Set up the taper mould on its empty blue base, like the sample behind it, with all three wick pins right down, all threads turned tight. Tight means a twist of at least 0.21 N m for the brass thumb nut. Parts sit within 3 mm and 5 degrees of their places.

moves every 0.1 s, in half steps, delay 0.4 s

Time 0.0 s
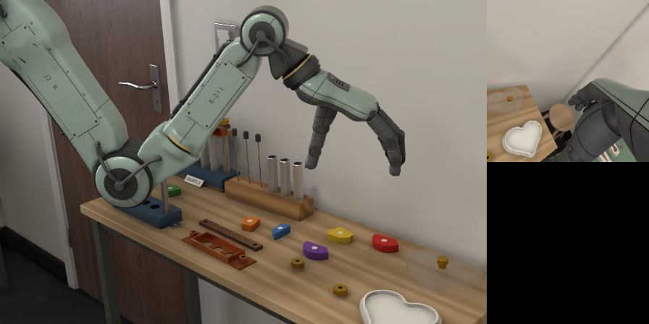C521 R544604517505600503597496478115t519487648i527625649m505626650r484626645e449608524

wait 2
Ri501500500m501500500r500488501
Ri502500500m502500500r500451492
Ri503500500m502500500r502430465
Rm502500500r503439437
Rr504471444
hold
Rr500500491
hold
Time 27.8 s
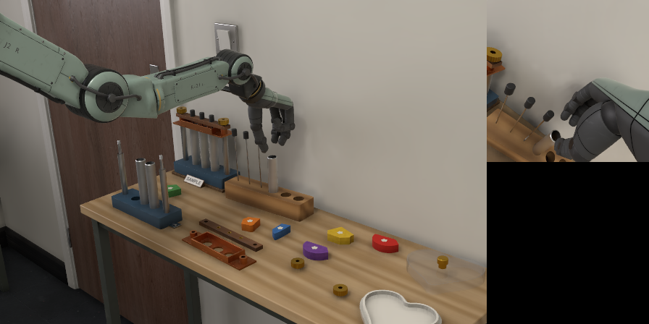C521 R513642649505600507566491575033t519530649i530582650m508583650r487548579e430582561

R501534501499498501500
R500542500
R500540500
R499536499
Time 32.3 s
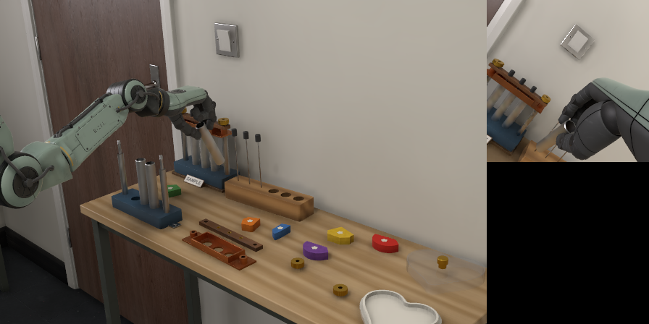C521 R465633655535586536559450563015t520538648i531572650m508573649r487552568e389614538

R413508529476500524500
R419506503476500524500
R428502475476502524500
R442512461480502522500
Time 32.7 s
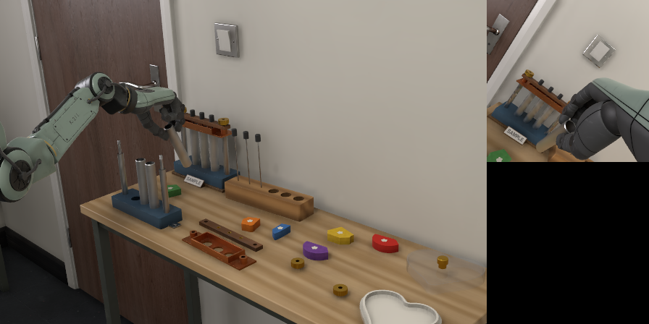C521 R444635664527592527565462566015t520538648i531572650m508574650r487552568e385612545

R459528464484500518500
R476538476489500511500
R493536490
R499524499
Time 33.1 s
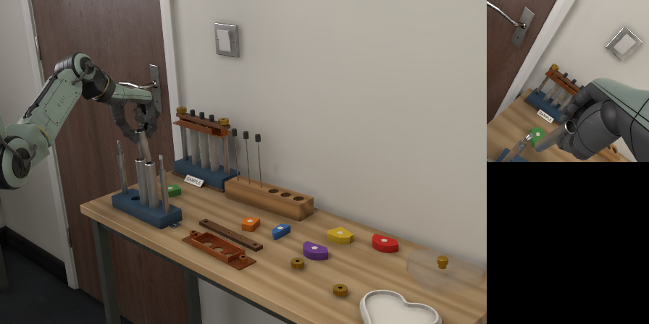C521 R427637660511599511570485569015t519538648i531572650m509574650r487552568e383610549

hold
hold
R501498499
Rt502518494m499490496
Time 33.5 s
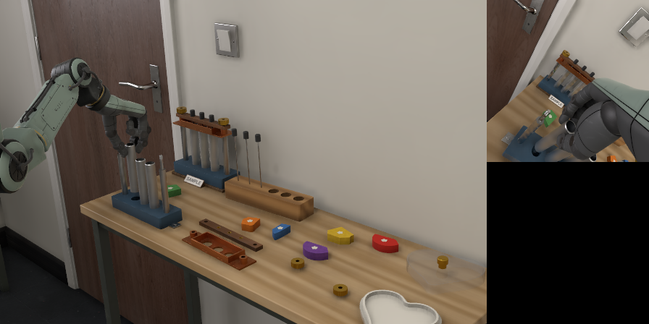C521 R424645656506600506571492570015t519538648i531572650m509574650r487552568e382611548

hold
hold
hold
R501506496
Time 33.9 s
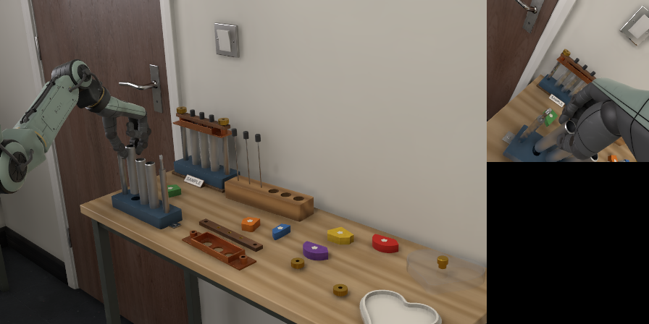C521 R424645656506600506571492570015t519538648i531572650m509574650r487552568e382611547

R500514494
R499516496
R500514497
R500514500
R500512500
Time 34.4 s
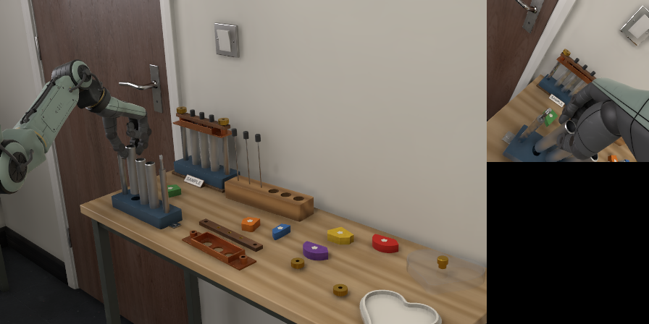C521 R424646656506600506571492570015t519539648i531572650m508574650r487552568e382611547

R500506500
hold
hold
R497506503497500497500
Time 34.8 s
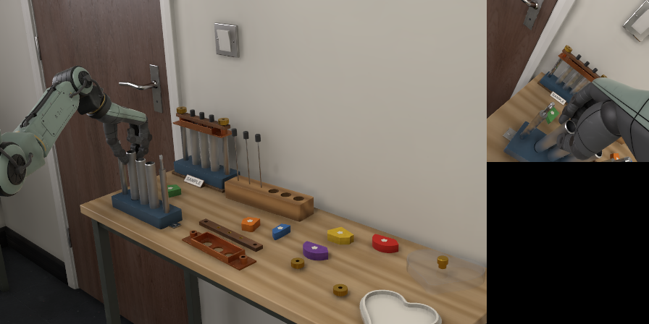C521 R424649656506600506571492570015t519539648i531572650m508574650r487552568e382612546

R496510507494500497500t502513496i499493498m500492497
R497508506t501505499i500498499m500497499
R500502500499500499500t500499500i500501500m500501500
hold
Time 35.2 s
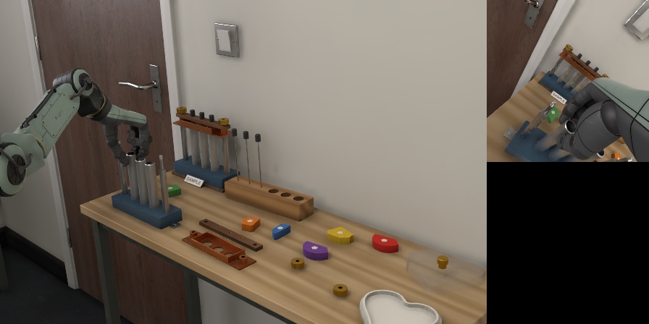C521 R424650656506600506571492570015t519539648i531572650m508574650r487552568e382612546

Ri499501500m500501500
Rt500500499i500501500m500501500
Rt500498500i500503500m500503500
Rt500493500i500508500m500507499r500498503
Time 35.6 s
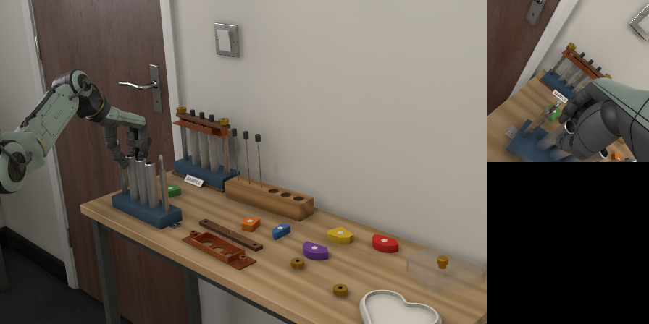C521 R423651656508600503571492570018t519537649i531573650m508575650r487552568e381611547

Rr500499506
Rt500496500r500499506
Rm500501500r500499507
Rr500499506
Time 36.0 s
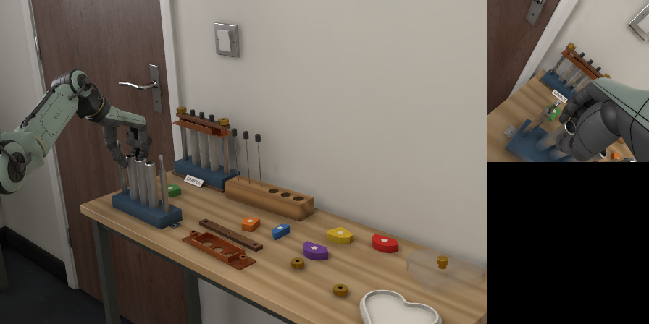C521 R423651656508600503571492570022t519535648i531576650m508578650r487552568e381611547

R499496501r500498505
R500482500
R501464499
R510446490
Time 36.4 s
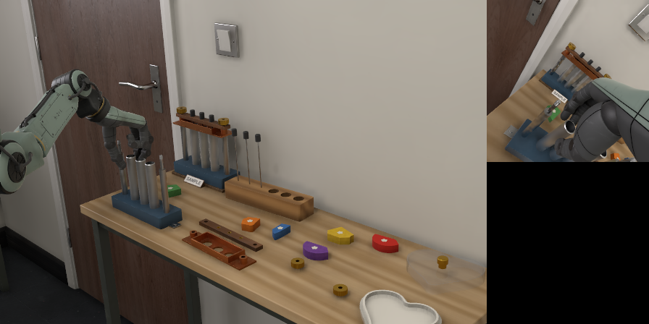C521 R423651656508600503571492570033t519530648i531582650m508583650r487550576e381611547

R523438478501500499500t500497500i500503500m500502500
R543460458509500492500t500494500i500506500m500506500
R557488441516500485500t500491500i500509500m500509500
R564508428517500483500t500489500i500510500m500511500
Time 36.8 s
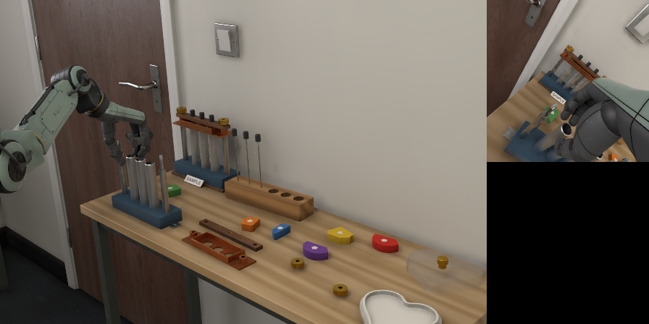C521 R424646656508600503571492570033t519530648i531582650m508583650r487548579e382611548

R569518424519500485500t500491500i500509500m500509500
R571524424517500486500
R570526426514500486500
R569532427
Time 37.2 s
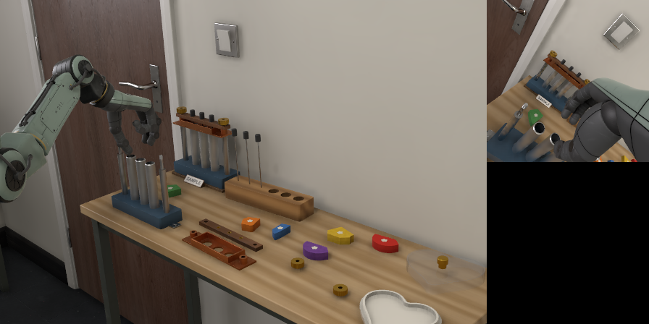C521 R434638646515598512570481569047t519523648i531589650m508590650r487548579e382616535

R569536427500502500500
R566538430493502507500
R564540428487500513500
R563538427483500517500
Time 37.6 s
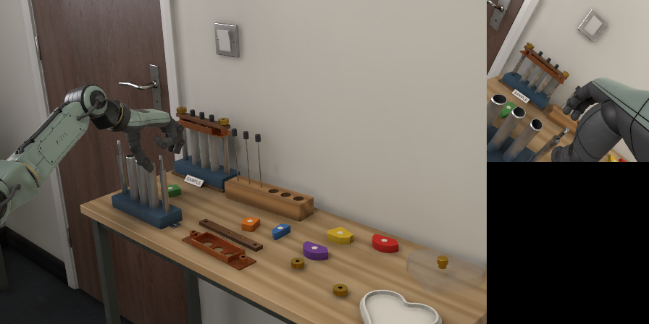C521 R450644630525594523567466566061t519516648i531597650m508597650r487548579e379619518

R560536427481500518500
R559534428481500518500
R556536434481502518500
R543544449486502514500
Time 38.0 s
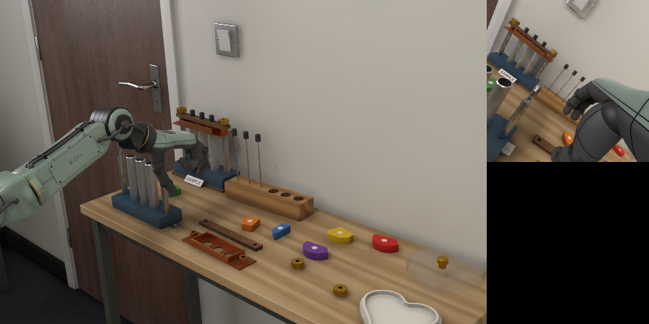C521 R465652613518597517569475568061t519516648i531597650m508597650r487548579e381619517

R529550466491500508500
R514544483
R504534493
R499518499
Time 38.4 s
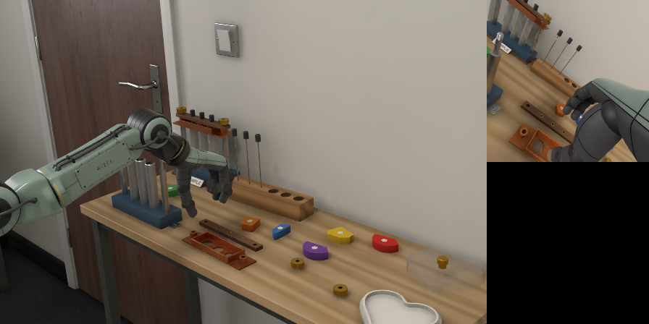C521 R477661597504600504571495570061t519516648i531597650m508597650r487548579e389618520

hold
hold
R500500500
R500504500
